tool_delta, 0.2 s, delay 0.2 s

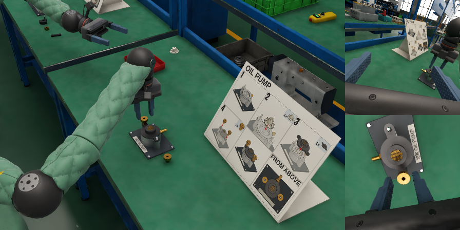R -105 868 1073, 0 100 -1, -89 0 -45, 36. L -226 737 1381, 87 7 -48, -48 -5 -88, 110. Camera 966, -1 63 78, 100 1 0

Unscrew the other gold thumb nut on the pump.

R491500499500500524500 L501500500500500500500
